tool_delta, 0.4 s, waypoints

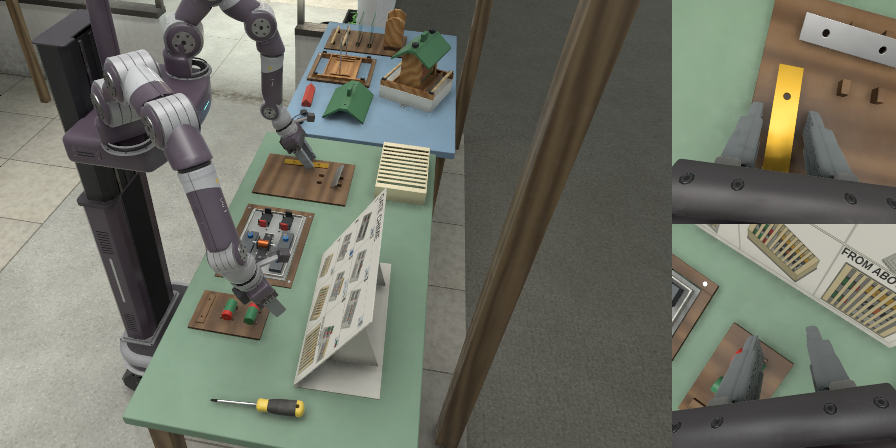R -101 958 805, 35 91 24, 57 0 -82, 44. L -40 1048 1500, 55 83 -7, -13 0 -99, 42. Base. Camera 1074, 3 66 75, 100 -5 0

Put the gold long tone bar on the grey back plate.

R500500500500500500501 L500501501500500500475 B500500500
